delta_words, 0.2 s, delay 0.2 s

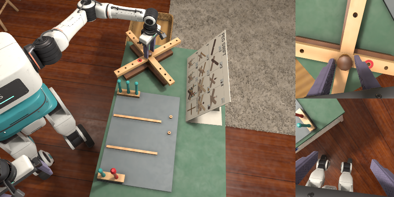R -371 844 124, 0 100 0, -78 0 -63, 128. L 32 1054 855, 0 100 0, -57 0 -82, 47. Base. Camera 1172, 2 88 47, 100 -2 0

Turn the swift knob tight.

R right 0 L right 0 tipaway 0 close 16
